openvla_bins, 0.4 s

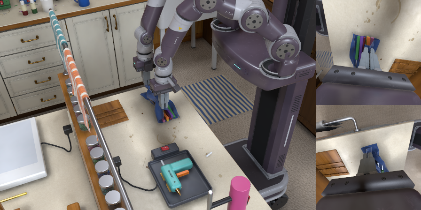R -52 -106 1534, 2 77 63, 93 -25 28, 2. L 23 -3 1414, 2 78 63, -93 25 -28, 6. Base. Camera 1780, -4 -76 -64

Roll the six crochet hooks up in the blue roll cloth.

119 130 125 128 127 129 10 119 130 124 128 126 131 13 128 128 128
